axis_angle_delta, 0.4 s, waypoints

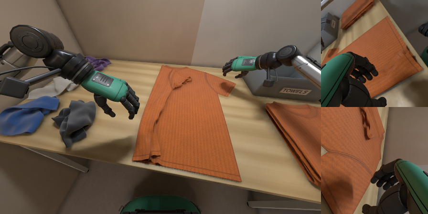R 713 -391 79, 55 -19 -81, 40 91 7, 44, tips 15 17 125, 21 76 126, 4 77 126, -12 77 122, -28 79 109. L 397 122 135, 1 -1 -100, 7 100 -1, 44, tips 15 -18 124, 21 -77 125, 4 -76 125, -13 -77 122, -28 -79 109. Base. Head 0 34. Camera 188 0 400, 67 0 -74, 0 -100 0

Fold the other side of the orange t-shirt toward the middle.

right position: -0.3 -0.7 0.0; rotation: -0.29 0.92 -0.27 0.1; gripper: 4.4; thumb: 0.0 0.0 0.0; middle: 0.1 0.0 0.0; ring: 0.0 0.0 0.0; little: 0.0 0.0 0.0
left position: 0.7 1.2 0.0; rotation: 0.53 0.01 0.85 0.8; gripper: 4.4; thumb: 0.0 0.0 0.0; index: 0.0 -0.1 0.0; middle: 0.0 0.0 0.0; ring: 0.0 0.1 0.0; little: 0.0 0.0 0.0
base: 0.0 0.0 0.0
